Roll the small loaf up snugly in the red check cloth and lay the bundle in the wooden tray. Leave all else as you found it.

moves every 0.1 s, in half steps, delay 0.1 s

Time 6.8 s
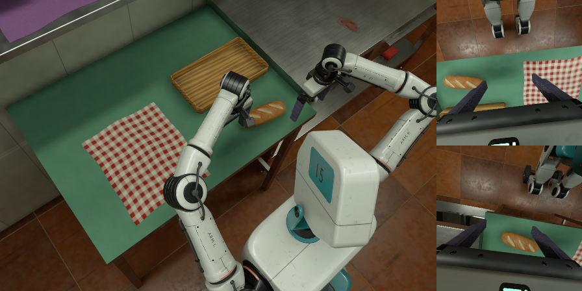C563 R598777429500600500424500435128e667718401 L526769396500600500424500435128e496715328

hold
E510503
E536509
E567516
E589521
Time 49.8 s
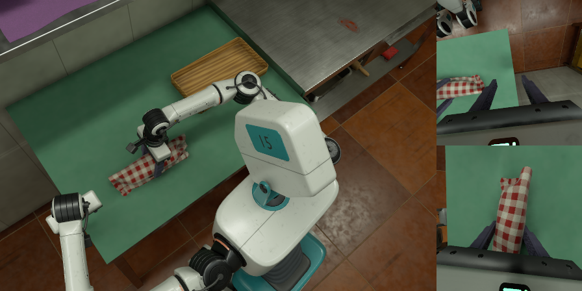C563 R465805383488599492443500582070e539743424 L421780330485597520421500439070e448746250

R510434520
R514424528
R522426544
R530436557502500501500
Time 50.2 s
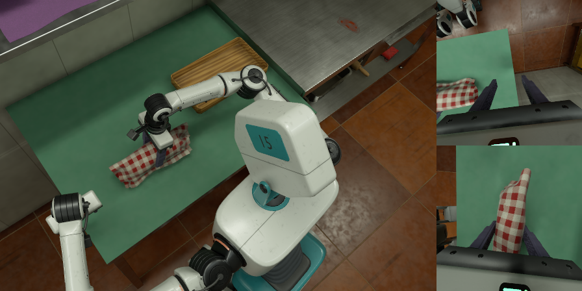C563 R468791388488599492443500582070e542737425 L421780330485597520421500439070e448746250

R538452573503498502500
R545470586506498502500
R550488600506498502500
R554496608506498502500
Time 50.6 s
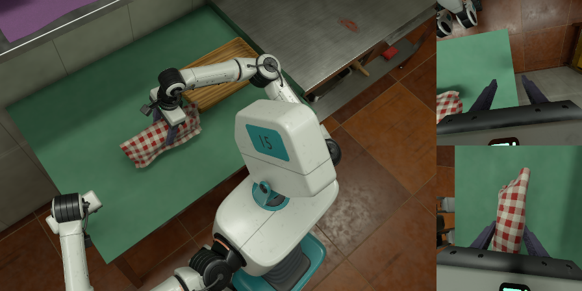C563 R478781408486599495442495582070e556733436 L421780330485597521421500439070e448746250

R556502612505498504500
R556502612506498505500e578508543
R554502611508498503500e575506534
R554502611508498503500e571510528
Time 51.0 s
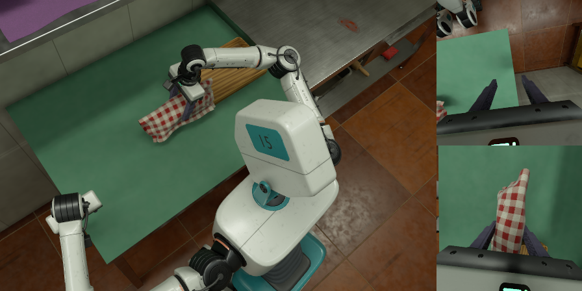C563 R488782429483598499441491580070e569735444 L421780330485597521421500439070e448746250

R556502612506498502500
R556500612506498502500
R554500611506500505500
R554502611506500505500
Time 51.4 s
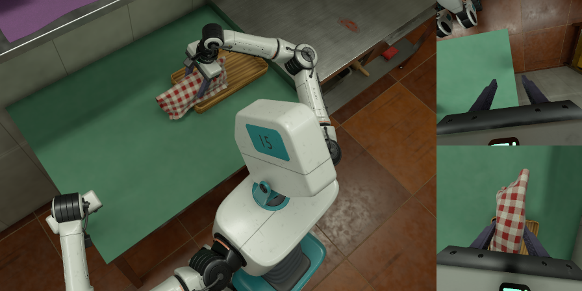C563 R500782454480598503440486579070e584738449 L421780330485597521421500439070e448746250

R556502612508498503500
R554500608508498503500
R548500599508498503500
R540500583
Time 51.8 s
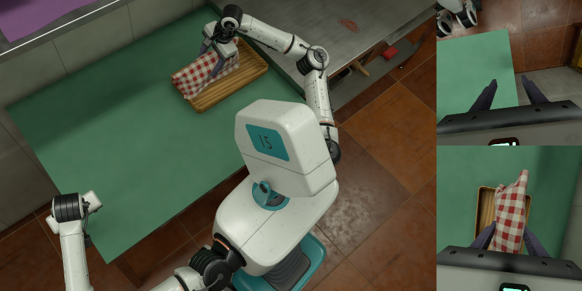C563 R512783477477597507440480577070e595741452 L421780330485597520421500439070e448746250

R530500560504500501500
R520500537503500502500
R508500519
hold
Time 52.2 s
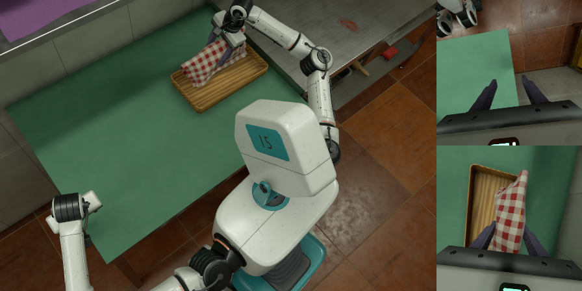C563 R518783489475596509440478577070e598743452 L421780330485597520421500439070e448746250

R498498499501500498500
hold
hold
hold
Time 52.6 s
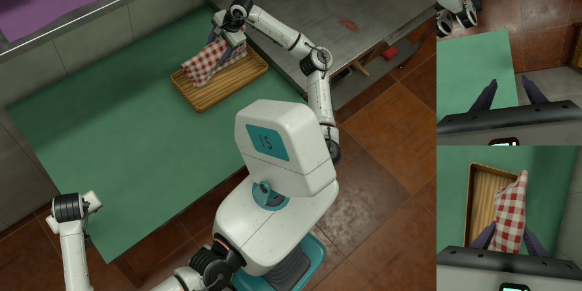C563 R518783489476597509440478576070e598742452 L421780330485597520421500439070e448746250

R500500500
hold
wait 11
R500512500498500499500
R500526500497502498500
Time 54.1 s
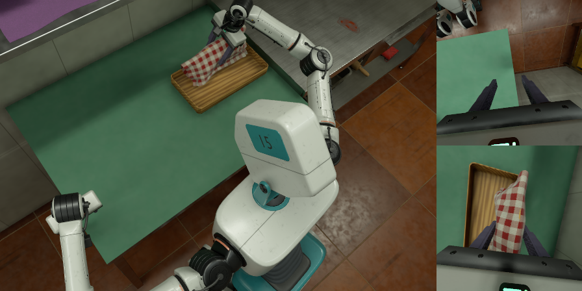C563 R518783489476597509440477576070e598743452 L421780330485597520421500439070e448746250

R504546498494504495500e502510501
R506560495490504493500
R511562488487502490500
R514556481487502490500
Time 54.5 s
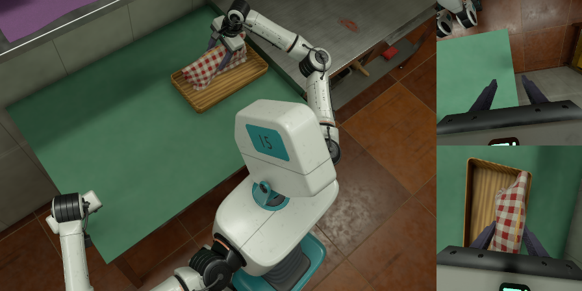C563 R519792489479598505441483579070e598745452 L421780330485597520421500439070e448746250

R519544474487502490500
R523534470487500490500
R522526471490500493500
R518522476492500494500
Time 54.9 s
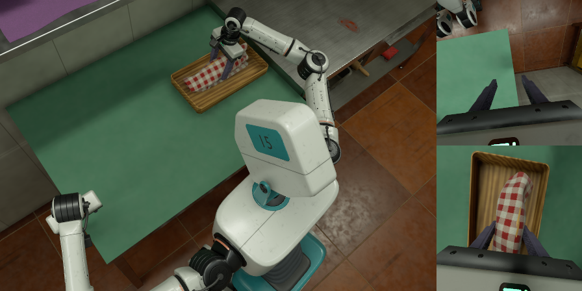C563 R523802484486599496441495580070e598749453 L421780330485597520421500439070e448746250

R512514481
R507510490
R504504495500500500497
hold
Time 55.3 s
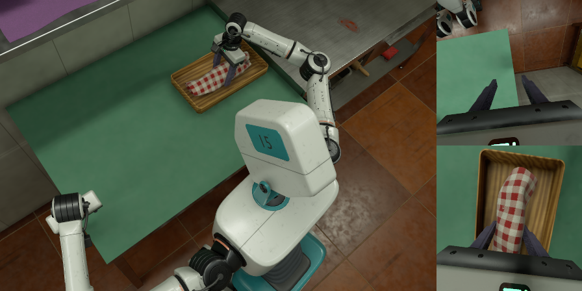C563 R526806480489599492441500580069e600750453 L421780330485597520421500439070e448746250

hold
hold
hold
hold
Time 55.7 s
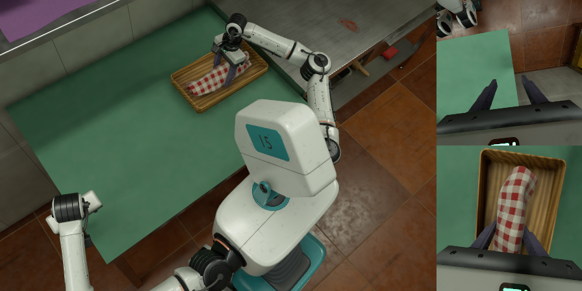C563 R526806479489599492441500580068e600750453 L421780330485597520421500439070e448746250

hold
hold
R500500500500500500520
hold
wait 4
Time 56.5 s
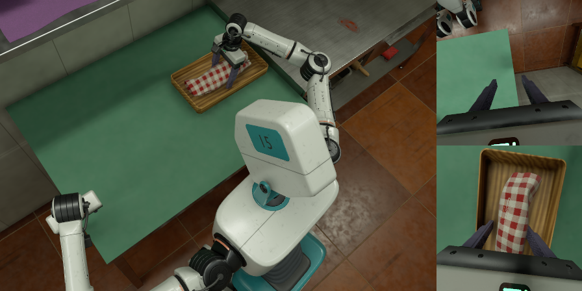C563 R526806479489599492441500580088e600750453 L421780330485597520421500439070e448746250

R500496500
R500486500
R499470502
R500454500
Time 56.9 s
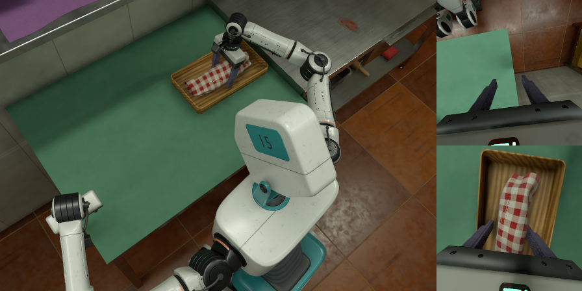C563 R526805479489599492441500580088e600750453 L421780330485597520421500439070e448746250

R504438495
R510426487
R518420476
R528420463
